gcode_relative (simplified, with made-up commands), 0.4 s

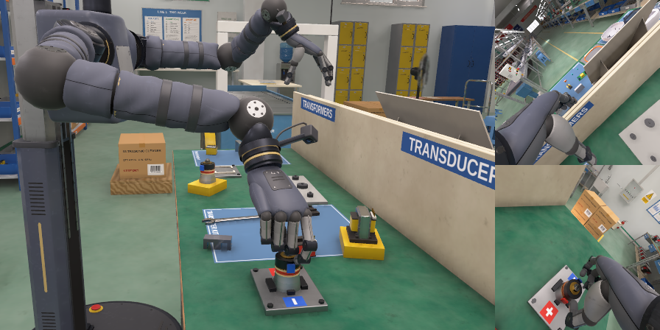R 519 -596 60, 0 0 -100, 45 -90 0, 32, tips 16 14 108, 16 79 109, 6 43 74, -9 40 65, -22 39 59. L 617 89 284, 0 0 -100, -100 0 0, 96, tips 15 12 123, 21 -106 124, 4 -106 125, -13 -107 122, -28 -104 102. Base. Camera 464 -1218 358, -1 97 -24, 100 2 2

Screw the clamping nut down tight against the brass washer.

T1 G91 G1 X-7.3 Y19.6 Z36.4 A0.0 B0.0 C5.8 S31.5
